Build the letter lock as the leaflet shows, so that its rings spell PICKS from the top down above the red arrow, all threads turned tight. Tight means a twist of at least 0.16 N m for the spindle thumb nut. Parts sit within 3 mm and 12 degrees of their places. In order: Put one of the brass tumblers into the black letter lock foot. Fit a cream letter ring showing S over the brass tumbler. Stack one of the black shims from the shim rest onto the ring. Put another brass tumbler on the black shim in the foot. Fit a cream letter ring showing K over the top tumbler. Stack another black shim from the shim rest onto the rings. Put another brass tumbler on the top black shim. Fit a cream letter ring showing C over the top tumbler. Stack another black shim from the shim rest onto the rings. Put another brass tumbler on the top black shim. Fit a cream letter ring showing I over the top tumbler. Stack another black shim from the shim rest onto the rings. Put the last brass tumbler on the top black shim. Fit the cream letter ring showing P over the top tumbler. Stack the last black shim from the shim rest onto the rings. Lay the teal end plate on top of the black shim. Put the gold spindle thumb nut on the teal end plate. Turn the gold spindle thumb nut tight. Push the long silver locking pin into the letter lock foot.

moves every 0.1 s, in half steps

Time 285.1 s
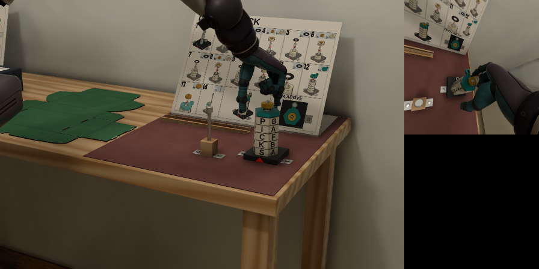C519 R533586550500600500584500554053t515501624i515595625m506544574r490540566l478539560e441484552

hold
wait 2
R489498494
R481498487
R482498479501500498500
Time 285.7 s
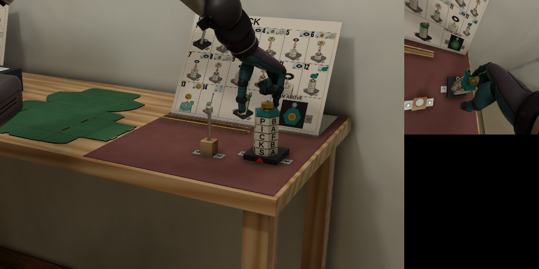C519 R532586550500600500584500554052t515501624i515593625m506544574r490540566l478539560e441484551

R490498473
R493498472e503500492
R491498471i499495501
R481498474i499493501
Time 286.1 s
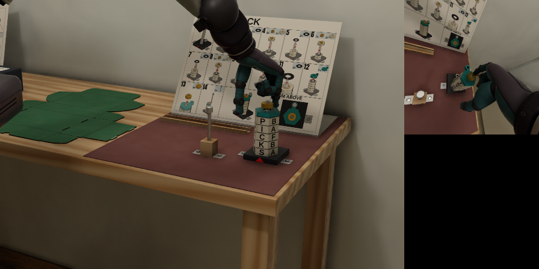C519 R531586547500600500584500554055t515501624i515598624m506544574r490540566l478539560e440483550

R476498479
R470498487i501490502
R466498499i502488502
R468500512i503488502
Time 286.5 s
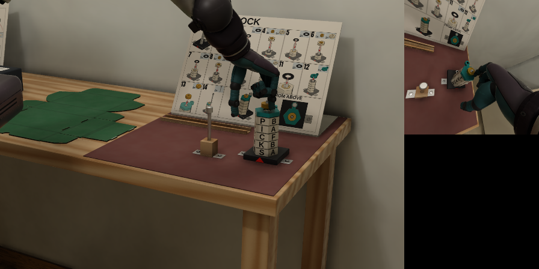C519 R528585543501600500585499553052t515501624i512593625m506544574r490540566l478539560e439481549

R475500523i504492501
R485500531i504498501
R495500532i503502501
R505500529i501505500
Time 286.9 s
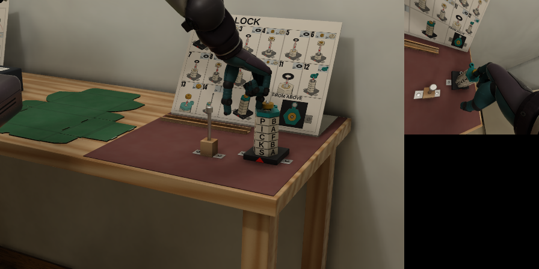C519 R524586547500600500584500554047t515501624i516583627m506544574r490540566l478539560e437480550

R512498526i500508500
R519498517i500510499
R526498509i499513499
R529498497i498514498
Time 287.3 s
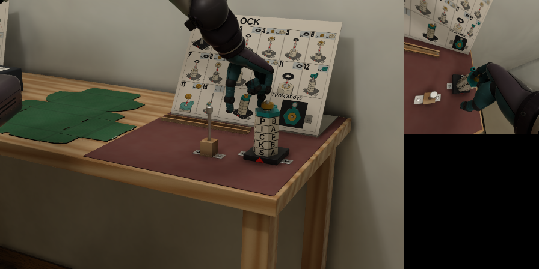C519 R526586551500600500584500555049t515501624i518586627m506544574r490540566l478539560e438481551

R528498487i498512498
R521498476i498508498
R512498472i497502499
R501498473
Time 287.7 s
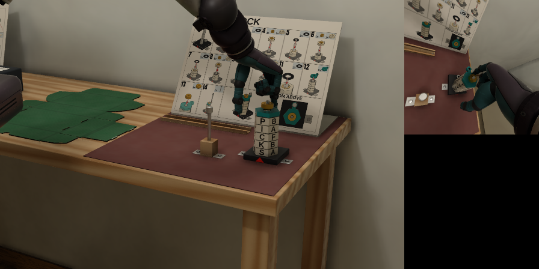C519 R531586548500600500584500554055t515502624i516599624m506544574r490540566l478539560e440483551

R492498474i498497500
R485498478i499496500
R479498482i500494501
R472498490i501492502
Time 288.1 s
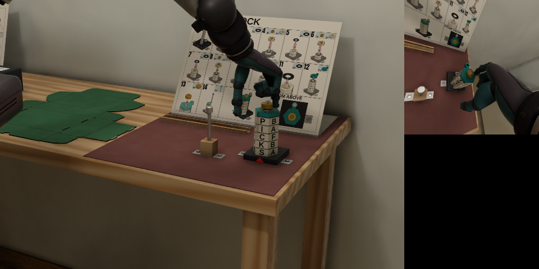C519 R529586545501600500584500554056t515502624i513600623m506544574r490540566l478539560e440482549

R468498499i502490502
R468500512i503488502
R472500524i504489502
R482502534i505492502
